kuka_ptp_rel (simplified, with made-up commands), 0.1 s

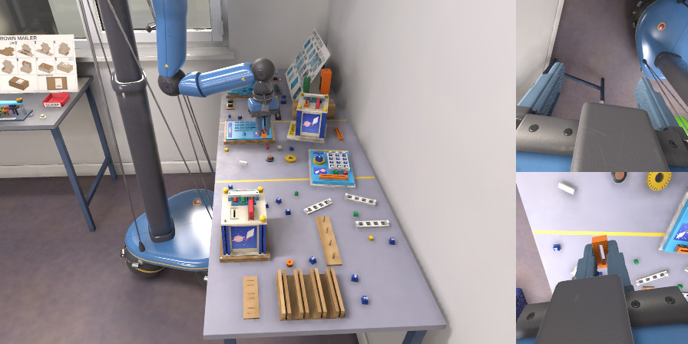R joints 29 -15 124 1 -108 -116, 303 -337 175, 1 1 -100, 100 -4 1, 17. L joints 90 -8 121 0 -113 -90, 80 509 193, 0 0 -100, 0 -100 0, 94. Torso joints 815. Base. Camera -50 -1412 846, 24 76 -60, 95 -30 0

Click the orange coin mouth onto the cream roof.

R: PTP_REL {A1 5.76, A2 1.82, A3 -0.85, A4 -0.03, A5 -1.05, A6 -5.13}
R: GRIP(0.0)
